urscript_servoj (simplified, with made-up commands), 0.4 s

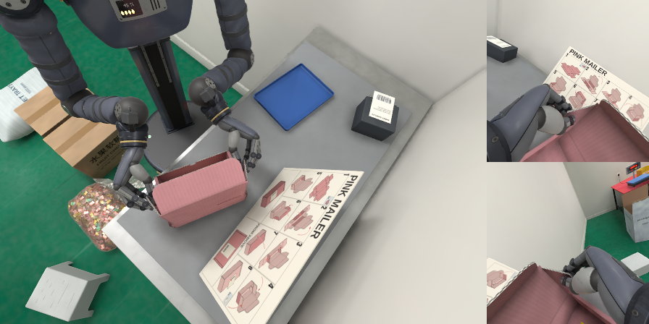R joints 6 11 -30 125 -41 -78 121, 543 -162 1035, 86 28 -42, 31 -95 0, 0, tips 16 40 125, 22 53 126, 4 54 125, -13 55 121, -28 49 109. L joints 14 9 -42 118 -42 -82 127, 556 81 1033, 83 -36 -42, -40 -92 0, 0, tips 16 -39 124, 21 -52 125, 4 -53 124, -12 -59 120, -28 -49 109. Torso joints 768. Camera 716 -47 1617, -28 21 -94, 44 90 7
right: servoj([0.1082, 0.1887, -0.5161, 2.1817, -0.7143, -1.3649, 2.1115])
right: rq_move(255)
right: set_thumb([0.016, 0.040, 0.125])
right: set_index([0.022, 0.053, 0.126])
right: set_middle([0.004, 0.054, 0.125])
right: set_ring([-0.013, 0.055, 0.121])
right: set_little([-0.028, 0.049, 0.109])
left: servoj([0.2503, 0.1577, -0.7272, 2.0602, -0.7300, -1.4238, 2.2113])
left: rq_move(255)
left: set_thumb([0.016, -0.039, 0.124])
left: set_index([0.021, -0.052, 0.125])
left: set_middle([0.004, -0.053, 0.124])
left: set_ring([-0.012, -0.059, 0.120])
left: set_little([-0.028, -0.049, 0.109])
set_torso([0.768])

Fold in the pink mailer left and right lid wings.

right: servoj([0.0637, 0.2167, -0.6074, 2.1901, -0.7782, -1.3745, 2.1916])
right: set_thumb([0.018, 0.058, 0.118])
right: set_index([0.020, 0.039, 0.121])
right: set_middle([0.004, 0.051, 0.123])
right: set_ring([-0.013, 0.055, 0.120])
left: servoj([0.2433, 0.2039, -0.8345, 2.0726, -0.7484, -1.4679, 2.2994])
left: set_thumb([0.016, -0.052, 0.119])
left: set_index([0.020, -0.040, 0.122])
left: set_middle([0.004, -0.051, 0.124])
left: set_little([-0.028, -0.050, 0.109])
